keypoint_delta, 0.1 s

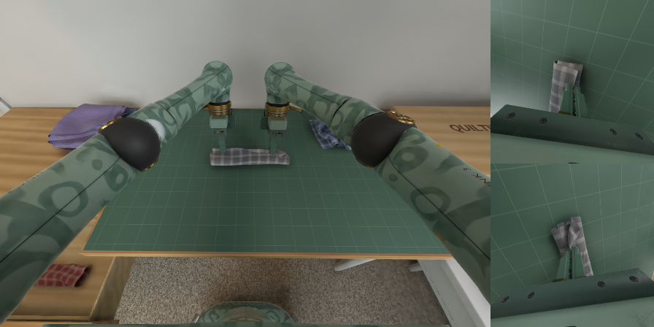R 90 444 409, -1 95 -30, 0 -30 -95, 2. L -74 444 415, 1 95 -30, 0 30 95, 2. Base. Head 0 52. Camera 1282, 0 78 62, 100 0 0

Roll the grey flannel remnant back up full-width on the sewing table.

R501501501499500503499497495 L501501502498501504498498495 B500500500 E500500
